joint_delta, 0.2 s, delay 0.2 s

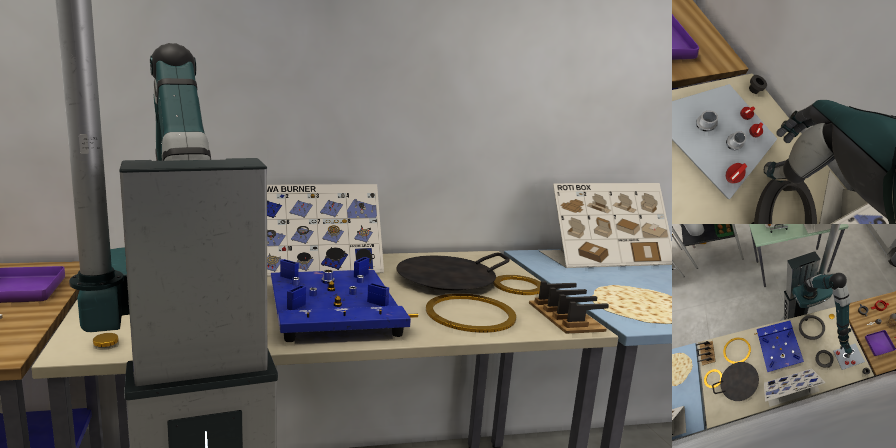R joints -4 33 116 -5 0, 602 53 965, -1 -1 -100, 100 8 -1, 44, tips 15 17 124, 24 77 126, 7 76 126. Torso joints 708. Base. Camera -1115 62 1464, 92 -29 -26, -29 -96 3

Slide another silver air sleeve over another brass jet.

R458594446457508501t500499500m500500500 B500500500
